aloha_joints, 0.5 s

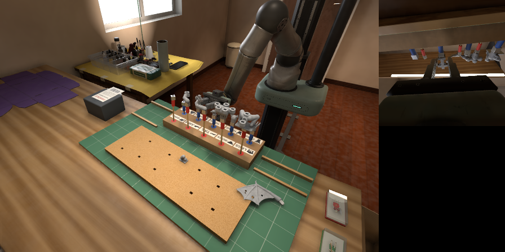R joints 6 54 -23 131 -9 -113 19, 558 -176 96, 96 -7 28, 7 100 1, 30. Torso joints 448. Base. Camera 1122 138 491, -66 -44 -61, -56 83 0
[0.096, 0.935, -0.401, 2.295, -0.166, -1.975, 0.326, 0.27, 0.448, 0.000, 0.000, 0.000]

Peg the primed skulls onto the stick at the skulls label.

[0.069, 0.792, -0.442, 2.344, -0.208, -1.886, 0.334, 0.36, 0.448, 0.000, 0.000, 0.000]
